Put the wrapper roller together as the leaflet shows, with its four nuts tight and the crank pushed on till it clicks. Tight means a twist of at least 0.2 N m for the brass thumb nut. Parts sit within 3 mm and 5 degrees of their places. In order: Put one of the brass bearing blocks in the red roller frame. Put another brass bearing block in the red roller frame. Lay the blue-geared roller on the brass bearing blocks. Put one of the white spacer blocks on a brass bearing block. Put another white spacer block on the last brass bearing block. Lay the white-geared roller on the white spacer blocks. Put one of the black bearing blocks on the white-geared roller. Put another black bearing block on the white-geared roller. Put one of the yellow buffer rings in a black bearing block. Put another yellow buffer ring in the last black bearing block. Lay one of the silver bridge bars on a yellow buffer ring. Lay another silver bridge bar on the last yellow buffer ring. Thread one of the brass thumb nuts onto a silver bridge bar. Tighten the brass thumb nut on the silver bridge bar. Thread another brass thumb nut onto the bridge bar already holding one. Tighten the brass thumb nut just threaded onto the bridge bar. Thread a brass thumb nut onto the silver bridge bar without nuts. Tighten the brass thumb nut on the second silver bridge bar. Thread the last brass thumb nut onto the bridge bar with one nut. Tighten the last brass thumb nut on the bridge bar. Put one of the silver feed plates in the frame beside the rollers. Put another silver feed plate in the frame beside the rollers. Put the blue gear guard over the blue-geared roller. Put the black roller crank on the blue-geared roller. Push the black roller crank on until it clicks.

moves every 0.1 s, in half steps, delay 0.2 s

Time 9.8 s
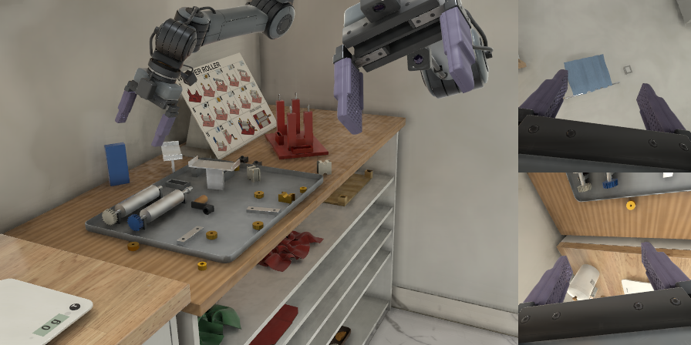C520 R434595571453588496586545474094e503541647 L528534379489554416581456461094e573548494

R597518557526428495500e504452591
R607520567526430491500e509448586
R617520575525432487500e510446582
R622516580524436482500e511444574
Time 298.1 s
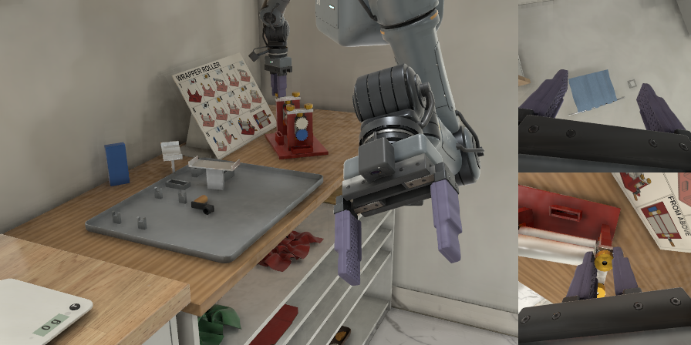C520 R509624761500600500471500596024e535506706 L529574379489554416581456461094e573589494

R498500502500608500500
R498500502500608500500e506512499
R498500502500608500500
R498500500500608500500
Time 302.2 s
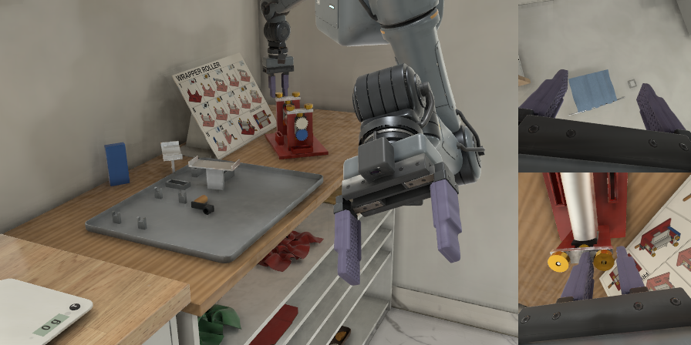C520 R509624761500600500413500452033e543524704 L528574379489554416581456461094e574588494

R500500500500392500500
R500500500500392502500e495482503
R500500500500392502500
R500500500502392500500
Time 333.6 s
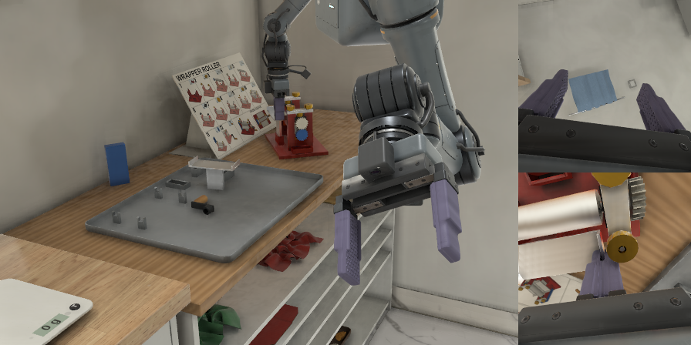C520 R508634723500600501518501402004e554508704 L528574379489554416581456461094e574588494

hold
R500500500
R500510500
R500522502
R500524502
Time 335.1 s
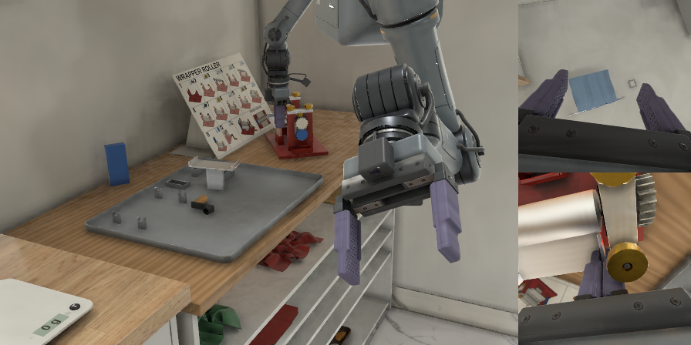C520 R508640723499600501518501402018e550510704 L528574379489554416581456461094e574588494

hold
hold
hold
R500488500
R500472500
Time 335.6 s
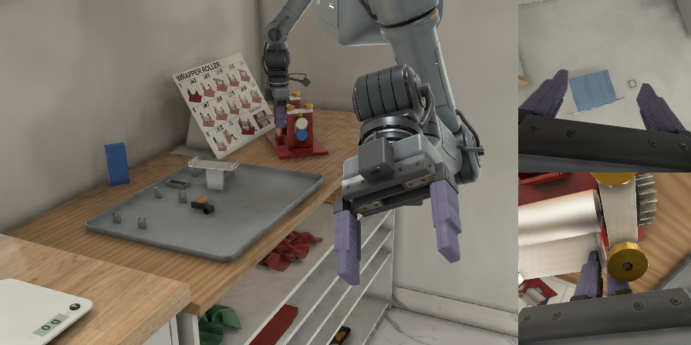C520 R508639723500600501518501402013e550510704 L528574379489554416581456461094e574588494

R500448500
R500428500
R500426500
R497436493500498500500
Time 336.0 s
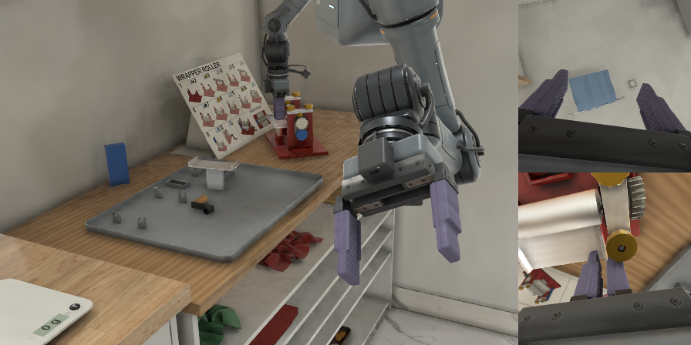C520 R508629723499600501518501402013e557506703 L528574379489554416581456461094e574588494

R490458478500492500500
R486480460498484500500
R474500437498476500500e493502503
R467512420500470498508e482512507
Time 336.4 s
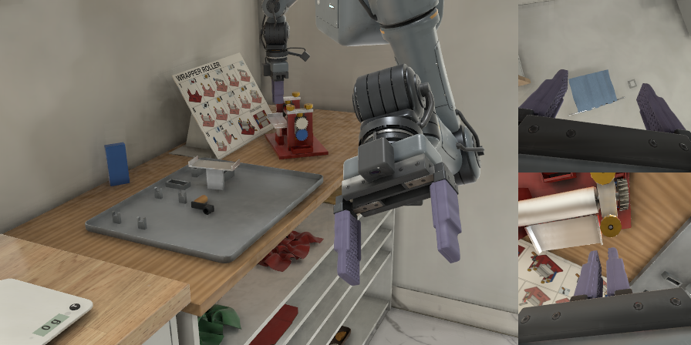C520 R506619718499600501525501403013e562502701 L529574379489554416581456461094e574588494

R464518409500466500500
R462518406500464500500
R464518405500464500500
R463518403498464500500
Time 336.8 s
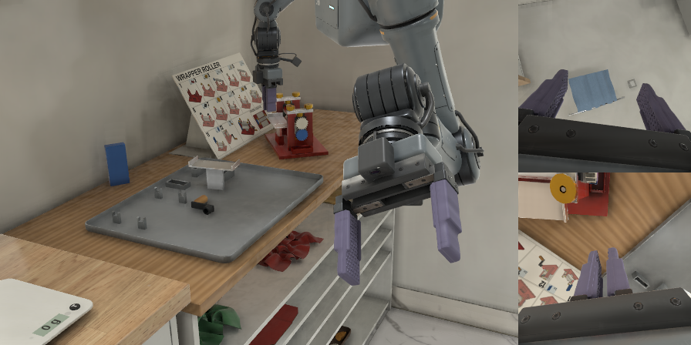C520 R497622696499600501551501414021e555504703 L529574379489554416581456461094e574589494

R463520403498464500500
R462518404500464500500
R462518404500464500500
R462518404500464500500
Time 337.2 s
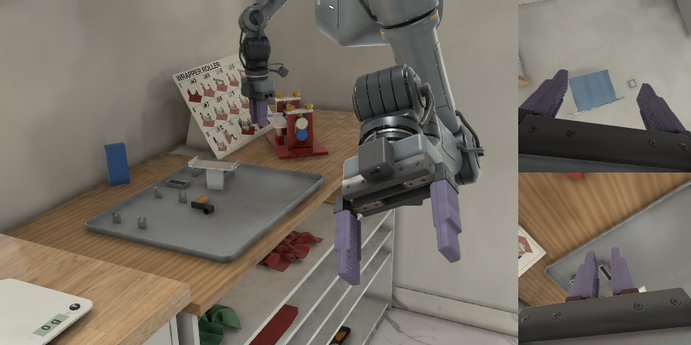C520 R490626677499600500571501429021e539508706 L529574379489554416581456461094e574588494

R462518404498464500500
R464516407498466500500
R466516415500468500500e399528473
R472514429500472500500e410518471
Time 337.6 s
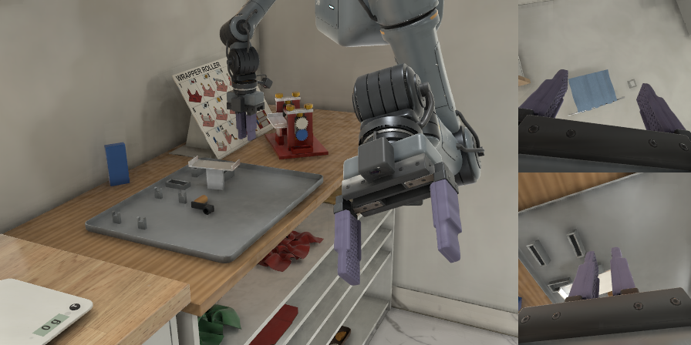C520 R481631654500600500589500454021e517514704 L529574379489554416581456461094e574588494

R479508451500482500500e437512477
R490504471500490500500
R495502487500494500500
hold
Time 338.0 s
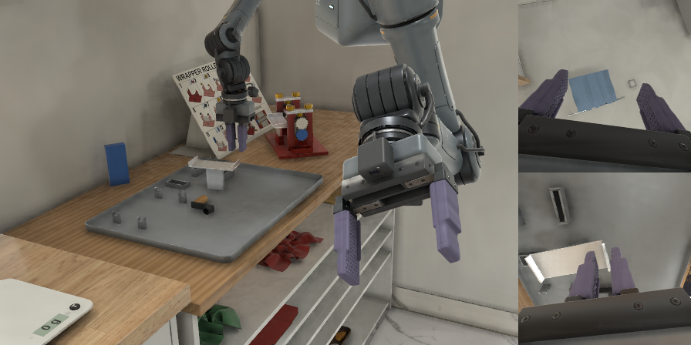C520 R477632644500600500594500465021e502518699 L528574379489554416581456461094e574588494

hold
hold
R502510502
R502520502
R500532502500502500500
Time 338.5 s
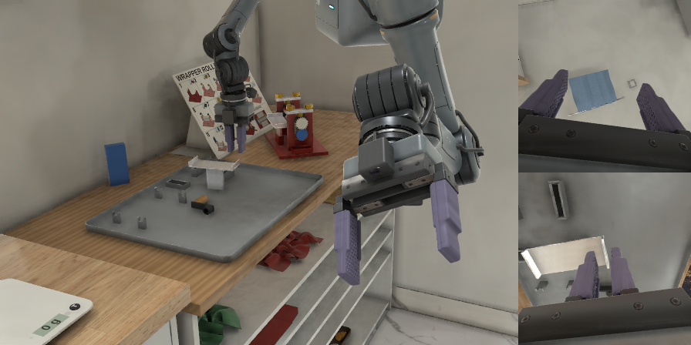C520 R477633644500600500594500466021e502518698 L528574379489554416581456461094e574588494

R500538502
R500532500
R500524500
hold
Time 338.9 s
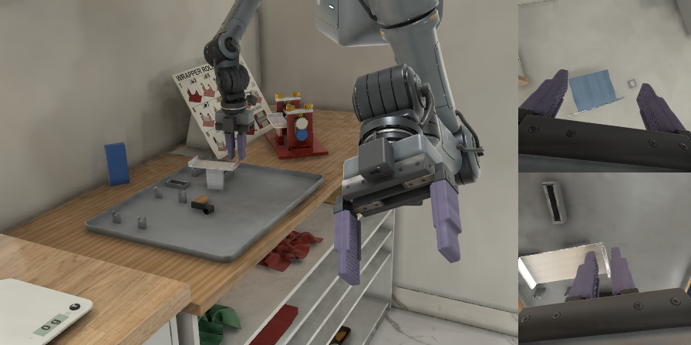C520 R477641644500600500594500465021e499521696 L529574379489554416581456461094e574588494

hold
R500500500
R500500500500500500480
hold
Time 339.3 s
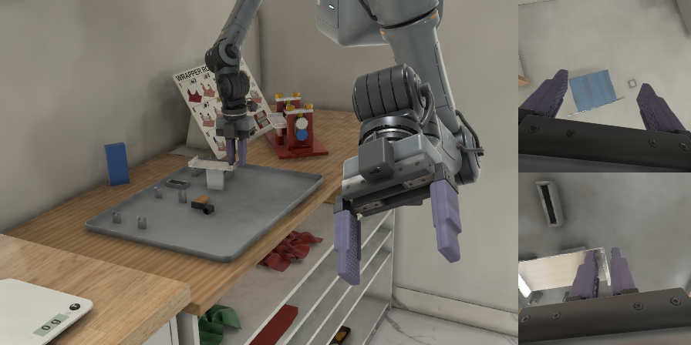C520 R477642644500600500594500465021e498522696 L528574379489554416581456461094e574588494

hold
hold
hold
hold
hold
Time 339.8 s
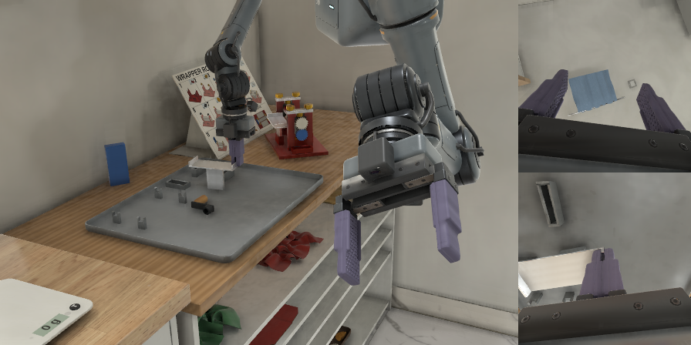C520 R477642644500600500594500465004e498522696 L528574379489554416581456461094e574588494

hold
R500488500
R500472500
R498452502
R500438508500502500500
R503442525500506500500
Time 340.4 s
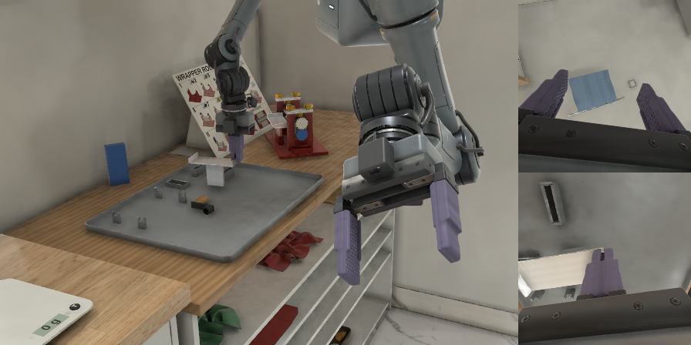C520 R477634645500600500594500465004e501519698 L528574379489554416581456461094e574588494

R505456544500510500500
R507464567500516500500
R509466586500522500500
R521466596500526500500
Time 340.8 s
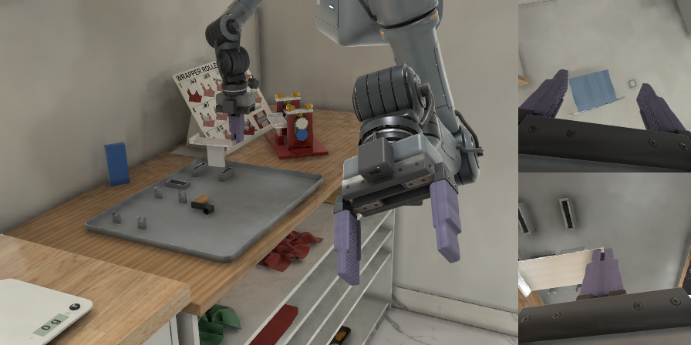C520 R478625654500600500591500458004e515514703 L528574379489554416581456461094e573588494

R529462596500526500500
R539462590500526500500e612482503
R546462585502528500500e611488496
R555462579502528500500
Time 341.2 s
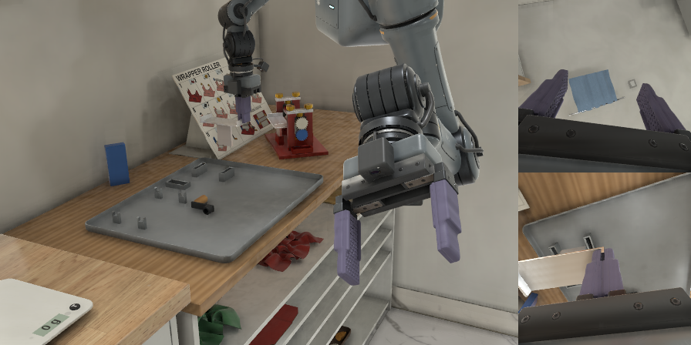C520 R484617675501600499580499440004e539509706 L528574379489554416581456461094e573588494

R562462576500528500500
R567462573500528500500
R569460569502528500500
R574462566502526500500e589480463
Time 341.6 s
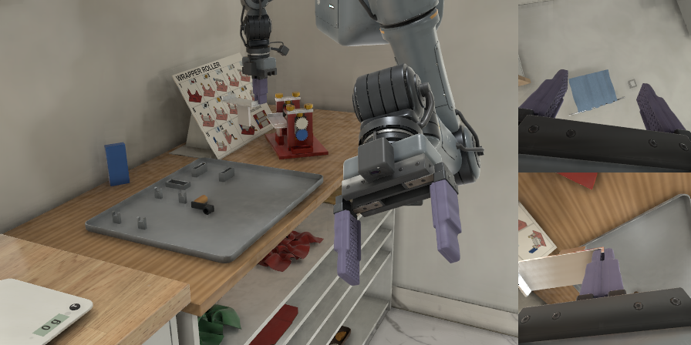C520 R498609692501600499566499424004e562505701 L528574379489554416581456461094e574588494

R577464565500526500500e582486460
R577468563500528500500e567480461
R577474563502528500500e548458465
R573484562502526500500e539460469
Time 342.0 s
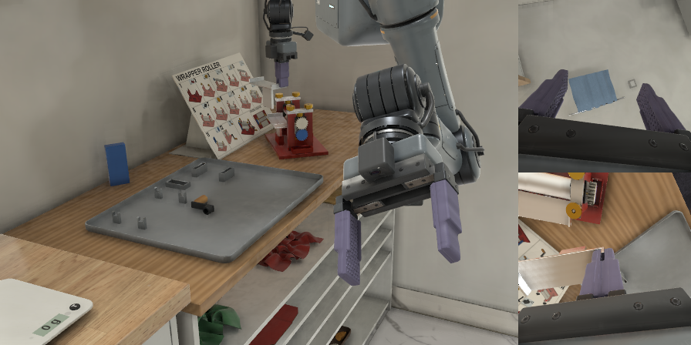C520 R517600708500600499546499411004e579500693 L528574379489554416581456461094e574588494

R566494558502524500500
R551512549502520500500
R543532541500518500500
R538554543500516500500
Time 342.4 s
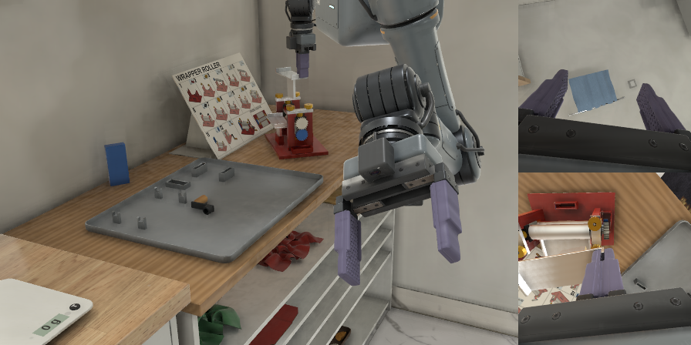C520 R529600719500600500531500405004e586495688 L529574379489554416581456461094e574588494

R538568543502516500500
R530574533502512500500e494540509
R518574520502508500500e487542512
R506574509e485542513
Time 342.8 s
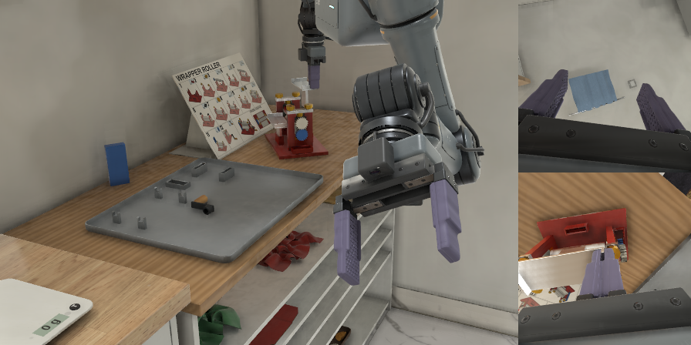C520 R538614727500600499520499402004e584502690 L529574379489554416581456461094e574588494

R501570504
R500554500
R498534500
R498514500
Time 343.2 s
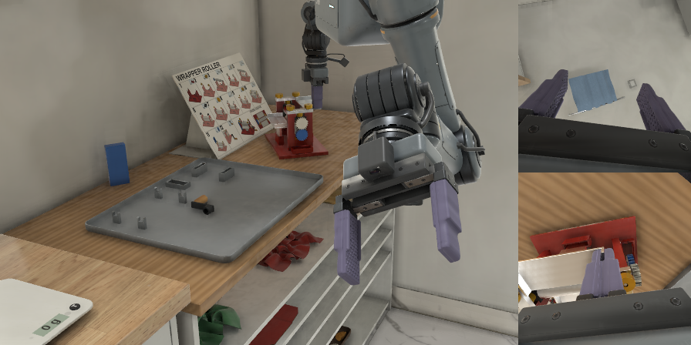C520 R538629729500600499519499402004e580510693 L528574379489554416581456461094e574588494

hold
hold
R502502502502500500500
R502508502504500501500
R500510500
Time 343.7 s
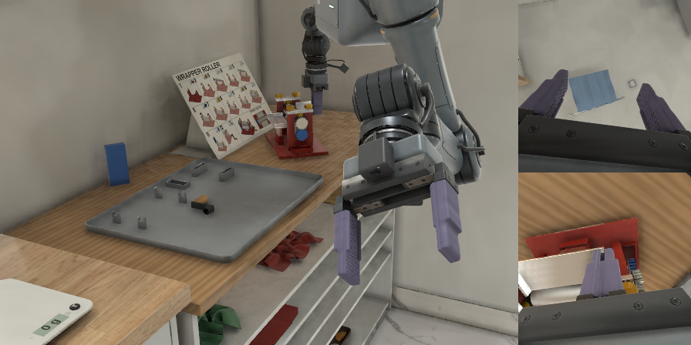C520 R538631728500600500519500402004e580511693 L528574379489554416581456461094e574588494

R500510500
R500508502
hold
hold
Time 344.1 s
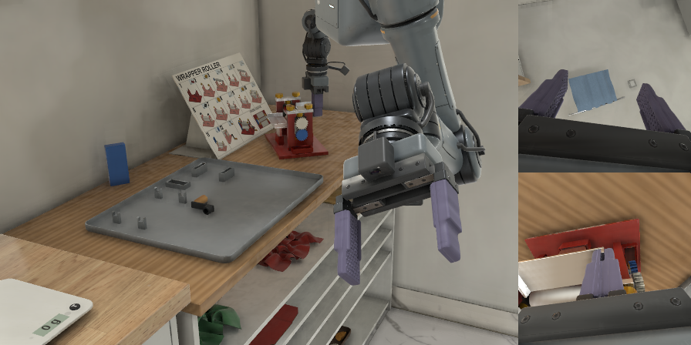C520 R539633728500600501519501402004e580512693 L529574379489554416581456461094e574588494

R499516504
R499528504
R498532510
R496530518
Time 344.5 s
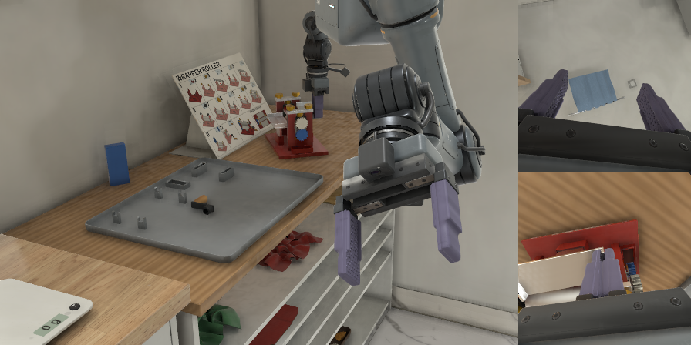C520 R539635726499600501519501402005e580513693 L529573379489554416581456461094e574588494

R496526520
hold
hold
R496518518
R497508516
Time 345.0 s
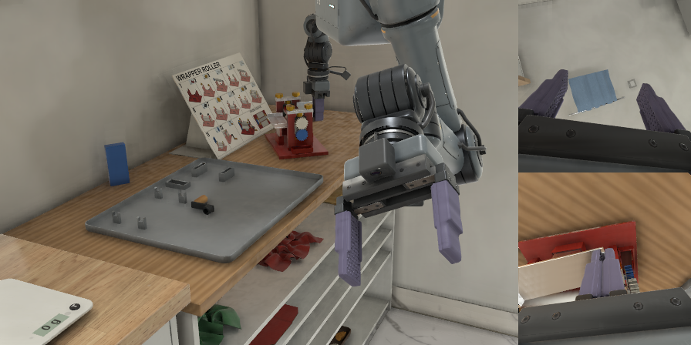C520 R539636726499600501519501402005e580513692 L529574379489554416581456461094e574588494

R498496510
R497484505
R498478500e504494499
R502480490
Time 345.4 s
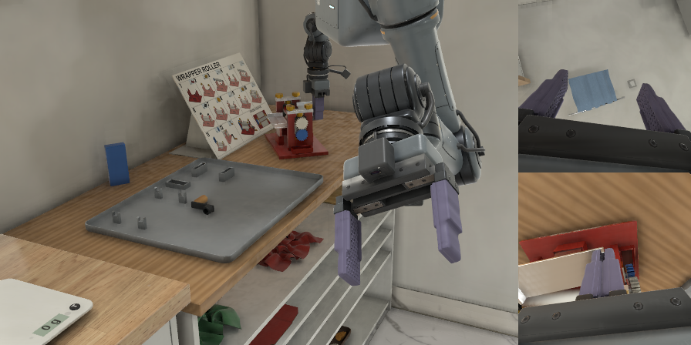C520 R539634727500600502519502402004e580512693 L528574379489554416581456461094e574588494

R504488491
hold
R498498502500500500500
hold
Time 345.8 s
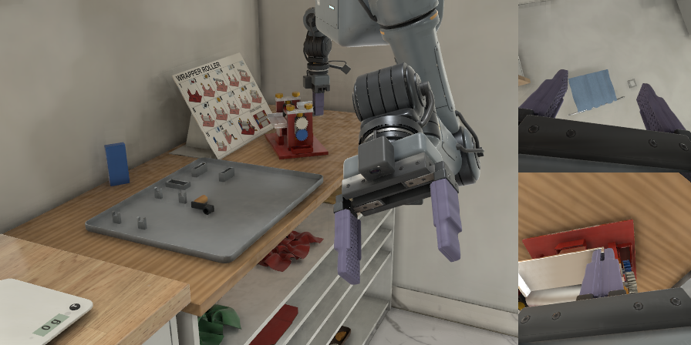C520 R539631726500600501519501402004e582511692 L528573379489554416581456461094e574589494

R500500502
R499500506
R498502512500500500500
R498504512
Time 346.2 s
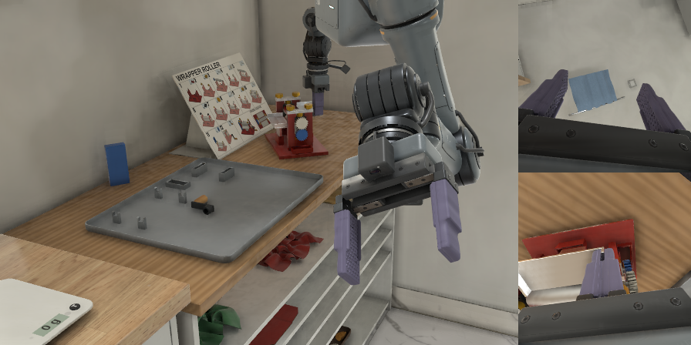C520 R539631726500600501519501402004e581511692 L529574379489554416581456461094e574588494

R498506510
R499510506
R500512502
hold
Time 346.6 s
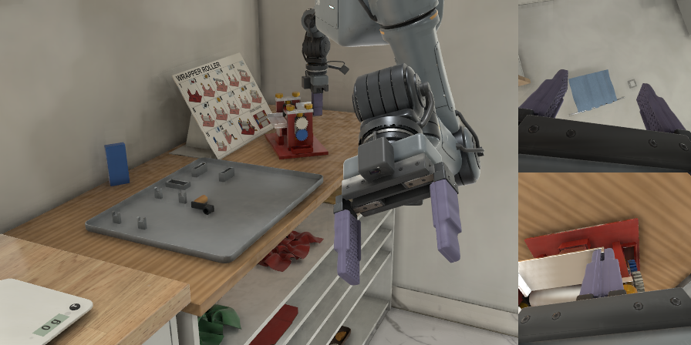C520 R538633728500600500519500402004e579512693 L529574379489554416581456461094e574588494

hold
hold
R500512500
R500526500
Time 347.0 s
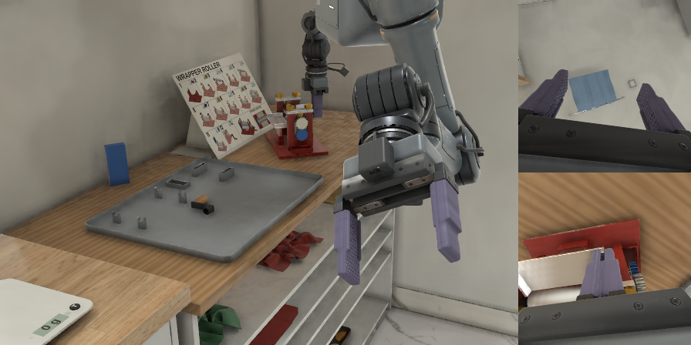C520 R538634728500600501519501402004e579513693 L528574379489554416581456461094e574588494

R500526500
R500520500
R500510502
hold
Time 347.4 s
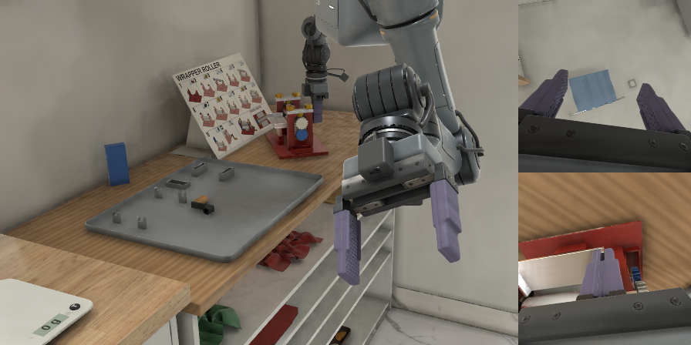C520 R538639728500600501519501402004e577516694 L529574379489554416581456461094e574588494

R500500500
hold
R500500500498500500514
R500500500498500500509
hold
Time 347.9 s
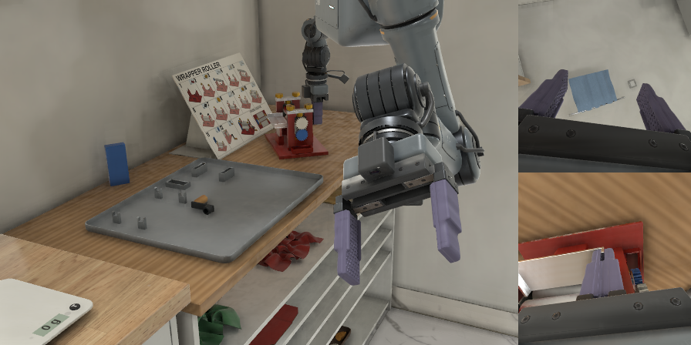C520 R538639729500600500519500402004e577516694 L529574379489554416581456461094e574588494

hold
hold
hold
hold
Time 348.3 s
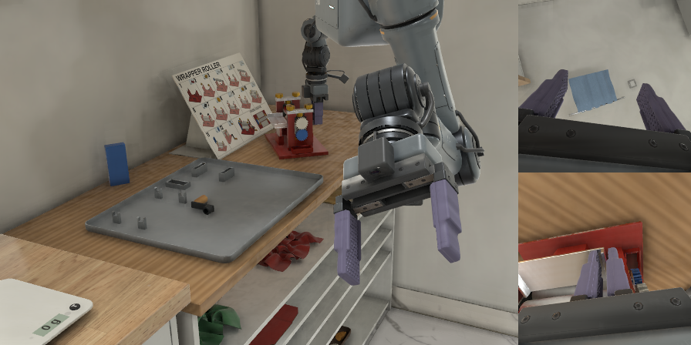C520 R538640728500600500519500402013e577516694 L528574379489554416581456461094e574588494

hold
R500488500
R500472500
R500446500e520470490
R500426500e528462485
R498424500 Le498500502
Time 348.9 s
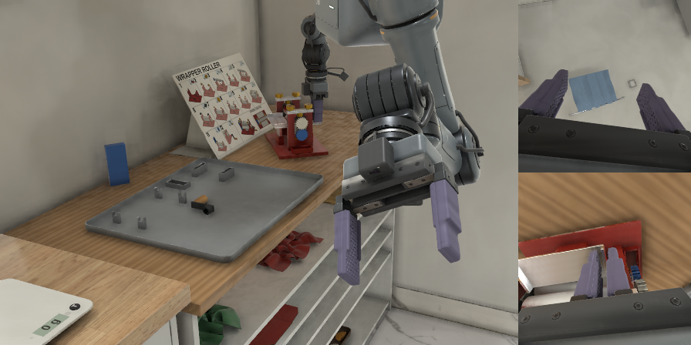C520 R538635728500600500519500402013e579512693 L528574379489554416581456461094e574588494

R491434496500502500500
R474454488500506502500
R457476481500512502500
R431492469499518504500
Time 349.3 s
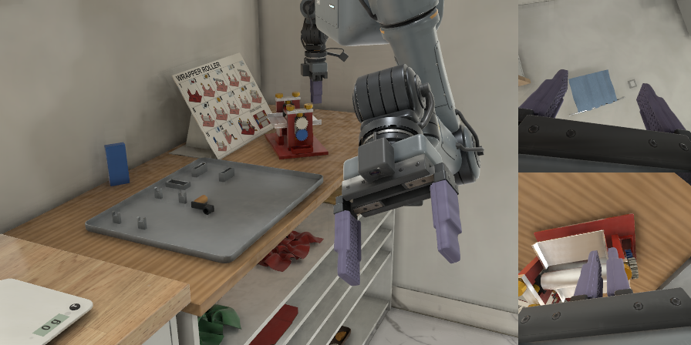C520 R537619728500600501518501402013e583505691 L528574379489554416581456461094e574588494

R410498461499522504540
R405500458499524504540e463528523
R402500459499526506540e459534522
R400502459501526506540e450528524
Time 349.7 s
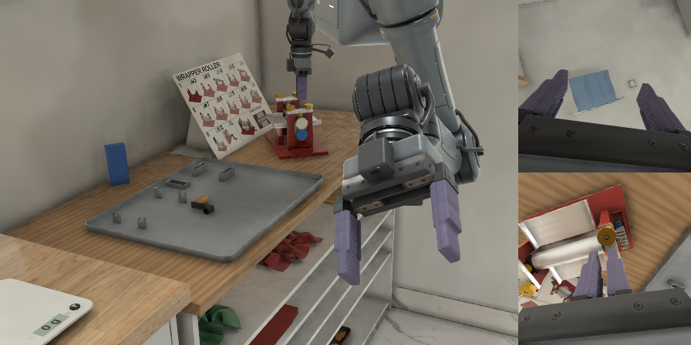C520 R520617721497600501503501400013e577509695 L529574379489554416581456461094e573588494

R401504457501524504540e441520527
R401506457503524505540e436522526
R400506459503526505528e430518524
R403508458503526505500e418510524
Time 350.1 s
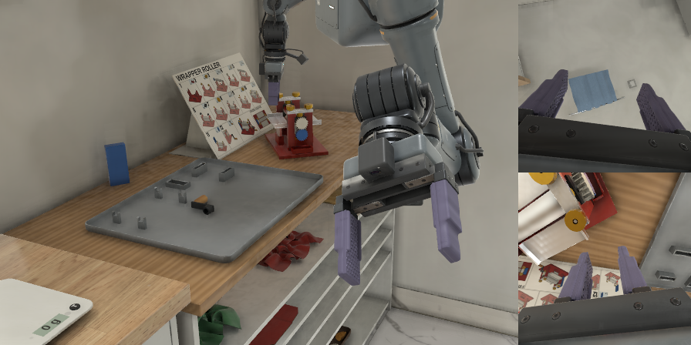C520 R495618710493600503481502402058e565514700 L528574379489554416581456461094e573588494

R402508459503526505500e408502522
R402506459503526505500e398492518
R402504459503524505500e387474514
R402506459503524505500
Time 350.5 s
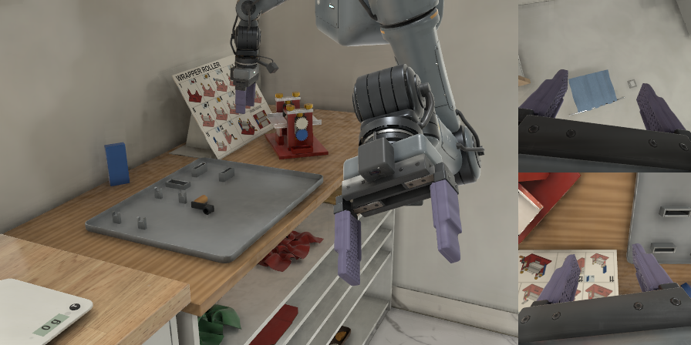C520 R476620702491599507464503407072e544515705 L529574379489554416581456461094e574588494

R403508458503526505500
R403506458503526507500
R402506459503526505500
R402506459503526505500
